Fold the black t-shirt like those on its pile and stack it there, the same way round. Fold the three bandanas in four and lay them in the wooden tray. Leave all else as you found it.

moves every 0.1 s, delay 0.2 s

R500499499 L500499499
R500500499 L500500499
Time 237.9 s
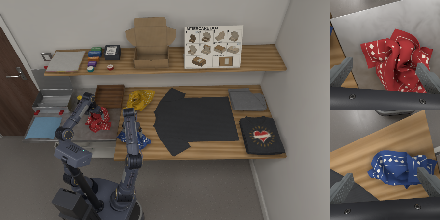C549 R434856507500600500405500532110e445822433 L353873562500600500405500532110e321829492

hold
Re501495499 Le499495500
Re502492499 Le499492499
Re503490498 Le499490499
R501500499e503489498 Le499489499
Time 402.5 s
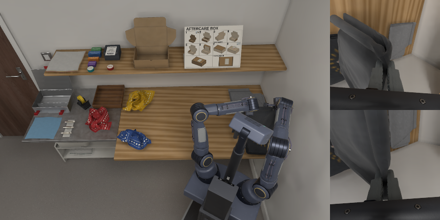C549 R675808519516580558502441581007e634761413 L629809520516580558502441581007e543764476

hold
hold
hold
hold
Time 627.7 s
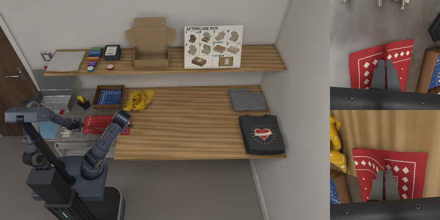C549 R408897557507580559499559420002e428786485 L317897562502580560504440580002e278783514

R499516490504499499500e526530499 L500516490504500500500
R499512493504499499500e524529497 L499513493503500499500
R500508496503500500500e518523496 L499509495503500499500
R499504498e510514497 L499505497
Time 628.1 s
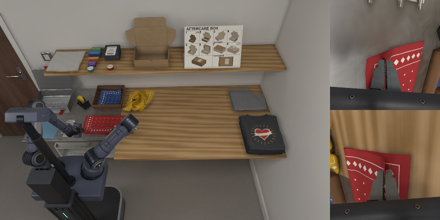C549 R408905552507577564500564423002e439797485 L317905556502577564504436577002e281790520

R499501499501500500500e503506499
Re500501500 L499500500
hold
hold
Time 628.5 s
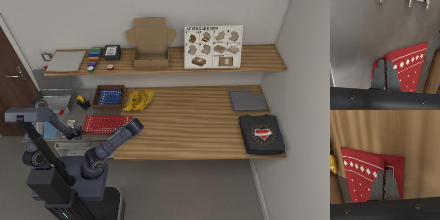C549 R408908551507575566499566425002e444803483 L317908555503575566503434575002e282793523

hold
hold
L498499500
hold
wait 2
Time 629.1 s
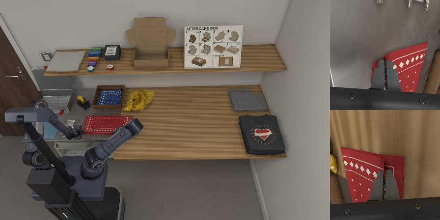C549 R408908551507575566500566425002e444803483 L317908556503575566503434575002e282793523

R499499499500500500515 L500499499500500500515
hold
hold
hold
hold
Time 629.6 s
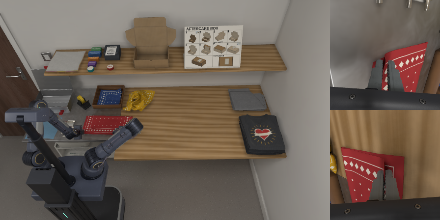C549 R408908551507575566499566425002e444803483 L317908555503575566503434575015e281793523

L499500499
hold
R500499497e503504498 L499500497
R500499495e505505495 L499499495
R499499493e506506494 L500499493
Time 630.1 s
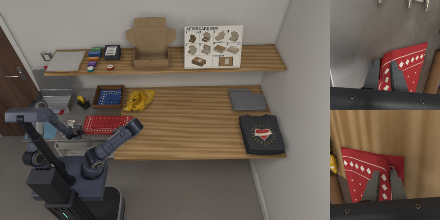C549 R408908551507575566500566425017e444803483 L317908555503575566503434575017e281793523

R499499491500500500503e506505492 L499498491500500500503
R499498489e506504491 L499497489
R499497488e505502489 L499497488
R499495488e504501488 L499496488
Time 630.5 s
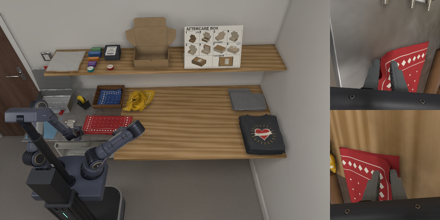C549 R408908548507575566500566425017e446805480 L317907552503575566503434575017e282793523

R499494488e504499488 L499495488
R498492490e503498489 L500492490
R498492493500500500504e501497491 L500492492500500500504
R498490494e498494491 L501491494
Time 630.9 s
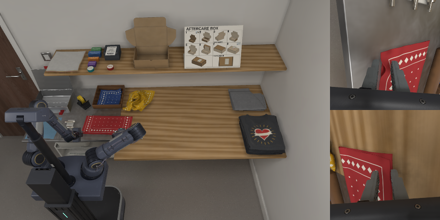C549 R408906543507575566499566425020e448805475 L317906548503575566503434575020e283792521

R498489495e497492492 L501490495
R498489497e496491494 L500489495
R498490498e495490496 L500490496
R498492498 L500492498
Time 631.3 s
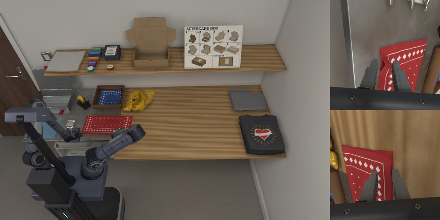C549 R407902541507575566499566425024e448803471 L318902545503575566503434575024e283788519

R498494499500500500503 L500495499500500500503
L500497500
hold
hold
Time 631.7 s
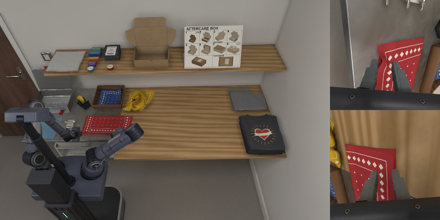C549 R406899541507575565499566425024e446799470 L318899545503575566503434575024e282785516

R500499500500500499503
hold
R499499499 L499500499
hold
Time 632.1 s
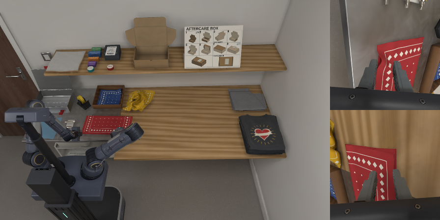C549 R407899541507575565500565424027e446799470 L318899545503575566503434575027e282785516

hold
R499497501499499500500 L501497499499499499500
R499495503498497499500 L503495499498497498503
R498492505496495498500 L505493500496494497500
R497490507494493497505 L506491500494492495505
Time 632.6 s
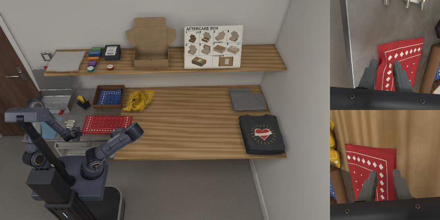C549 R407899541507576565500565424027e445798470 L318899545503576565503435576027e282785516

R496488510492491496500 L508489501493490494500
R494486512491490495507 L510488501492489493500
R494486513492491496500 L511489501492489493500
R494488512492492496503 L510491501492490494505
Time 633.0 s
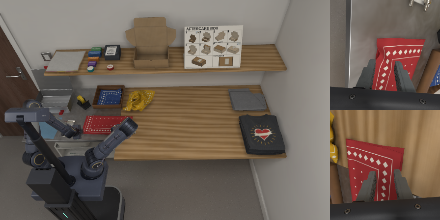C549 R406895545504581559511558419032e435787473 L321895545501581559490441580032e280781512

R494490513492491496500 L511492501492490494500
R493492513492491496500e489497509 L511494501492489493500
R491494513492490496500e502506509 L512495502492488493500
R490498513492488496500e508511512 L513497502493488494500
